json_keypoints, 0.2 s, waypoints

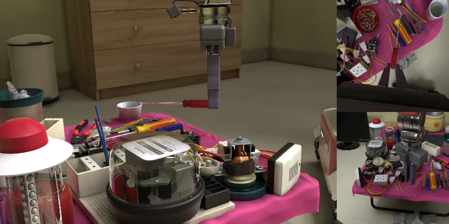R 575 303 84, 0 -1 -100, 7 -100 1, 18. Camera 461 1158 307, 24 -93 -27, -97 -24 -3
{"arm": {"points": [575.2, 303.3, 204.0, 573.6, 321.6, 83.9, 576.3, 283.7, 84.1]}}

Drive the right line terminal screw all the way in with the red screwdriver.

{"arm": {"points": [588.5, 312.6, 209.6, 588.7, 330.1, 89.6, 579.2, 296.5, 89.8]}}
